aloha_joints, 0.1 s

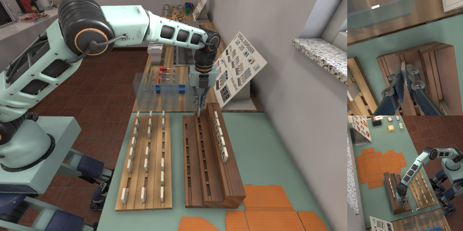R joints -11 52 27 63 -23 70 -54, 605 266 109, 0 0 -100, 100 2 0, 7. Torso joints 268. Base. Camera 518 -292 580, -3 72 -69, 100 3 -2
[-0.192, 0.909, 0.475, 1.098, -0.396, 1.216, -0.946, 0.05, 0.268, 0.000, 0.000, 0.000]

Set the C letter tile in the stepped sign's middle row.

[-0.192, 0.914, 0.473, 1.104, -0.398, 1.205, -0.945, 0.00, 0.268, 0.000, 0.000, 0.000]
